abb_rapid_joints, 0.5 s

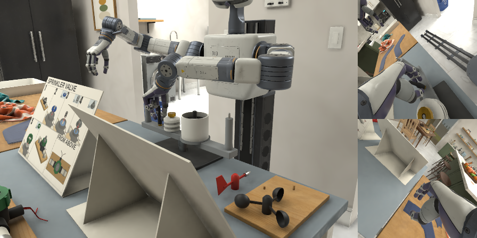R joints 123 78 -102 108 -91 72 -158, 520 -376 253, 0 0 -100, 98 17 0, 37, tips 15 21 124, 24 73 125, 7 73 125, -10 40 66, -22 39 59. L joints 89 31 -88 100 107 -58 -29, 482 -12 112, -1 0 -100, 6 100 0, 20, tips 15 -28 124, 24 -63 125, 6 -63 125, -10 -40 58, -22 -41 52. Torso joints 604. Camera 1124 820 417, -63 -72 -29, -74 67 -3
T_ROB_R: MoveAbsJ [122.6,77.6,-101.8,108.2,-90.6,72.4,-158.2], vmax, fine, tool0;
T_ROB_R: g_MoveTo 37.5;
T_ROB_R: Set_thumb [15.0,20.6,124.1];
T_ROB_R: Set_index [23.6,72.8,125.4];
T_ROB_R: Set_middle [6.7,73.2,125.2];
T_ROB_R: Set_ring [-9.6,40.3,65.6];
T_ROB_R: Set_little [-21.5,39.4,59.1];
T_ROB_L: MoveAbsJ [88.9,31.0,-88.1,100.2,106.5,-58.3,-29.1], vmax, fine, tool0;
T_ROB_L: g_MoveTo 19.6;
T_ROB_L: Set_thumb [15.2,-28.4,124.3];
T_ROB_L: Set_index [24.4,-62.7,125.0];
T_ROB_L: Set_middle [5.7,-63.3,125.0];
T_ROB_L: Set_ring [-9.9,-40.4,57.6];
T_ROB_L: Set_little [-21.7,-40.7,52.0];
Set_torso [603.7];

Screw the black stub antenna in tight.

T_ROB_R: MoveAbsJ [122.7,77.5,-101.7,108.1,-90.5,72.5,-158.3], vmax, fine, tool0;
T_ROB_R: Set_thumb [14.4,20.0,124.2];
T_ROB_R: Set_index [24.4,73.5,125.4];
T_ROB_R: Set_ring [-9.6,41.1,65.6];
T_ROB_R: Set_little [-21.3,39.4,59.1];
T_ROB_L: MoveAbsJ [95.6,31.8,-95.6,116.9,65.9,-58.6,49.1], vmax, fine, tool0;
T_ROB_L: g_MoveTo 21.7;
T_ROB_L: Set_thumb [15.4,-28.5,124.2];
T_ROB_L: Set_index [24.1,-64.9,125.0];
T_ROB_L: Set_middle [6.7,-65.1,125.1];
T_ROB_L: Set_ring [-9.9,-40.4,64.5];
T_ROB_L: Set_little [-21.3,-39.6,58.0];
